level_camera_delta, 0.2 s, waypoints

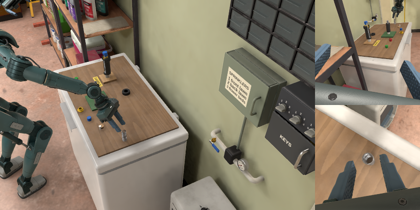R -164 1044 1036, 51 84 -18, -32 -1 -95, 38. L -827 864 1878, 81 7 -59, -56 41 -72, 110. Base. Camera 1142, 0 66 75, 100 -1 0

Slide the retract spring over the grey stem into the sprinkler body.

R502504499500500500500 L500500500 B500500500
